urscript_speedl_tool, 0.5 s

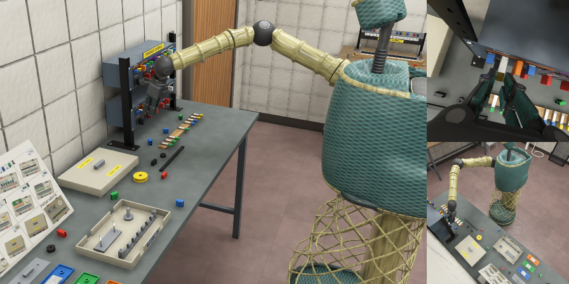R -263 802 1833, -31 94 12, 35 0 94, 18. Base. Camera 1851, 2 46 89, 100 -4 0

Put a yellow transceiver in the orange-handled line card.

speedl(in_tool([-0.027, 0.000, -0.005, 0.01, 0.01, -0.01]), a=5)
rq_move(212)
set_base([0.000, 0.000, 0.000])
